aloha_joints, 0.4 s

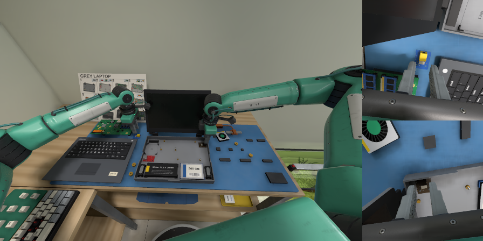R joints 110 50 -120 119 -86 72 -10, 498 -233 863, 0 -1 -100, -97 25 -1, 23. L joints 83 29 -84 87 84 -92 -46, 645 120 867, 0 -1 -100, -97 25 0, 23. Torso joints 543. Base. Camera 138 -18 1341, 73 -17 -66, -23 -97 0
[1.453, 0.499, -1.461, 1.521, 1.468, -1.613, -0.806, 0.21, 1.927, 0.868, -2.091, 2.084, -1.497, 1.252, -0.172, 0.21, 0.543, 0.000, 0.000, 0.000]

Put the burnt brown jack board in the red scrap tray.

[1.453, 0.499, -1.460, 1.521, 1.468, -1.612, -0.806, 0.21, 1.918, 0.861, -2.089, 2.085, -1.502, 1.243, -0.164, 0.21, 0.543, 0.000, 0.000, 0.000]
